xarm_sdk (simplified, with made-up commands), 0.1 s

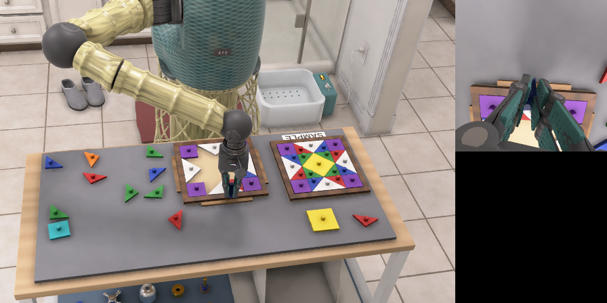R 709 -58 928, 1 1 -100, -22 -98 -1, 12. Base. Camera 1800 -342 2124, -71 17 -68, 18 98 6
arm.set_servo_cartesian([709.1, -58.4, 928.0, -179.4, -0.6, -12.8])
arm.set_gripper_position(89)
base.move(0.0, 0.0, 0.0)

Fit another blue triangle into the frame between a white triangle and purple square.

arm.set_servo_cartesian([672.1, -93.6, 922.7, -179.9, -0.2, -18.3])
arm.set_gripper_position(0)
base.move(0.1, 0.0, 0.0)
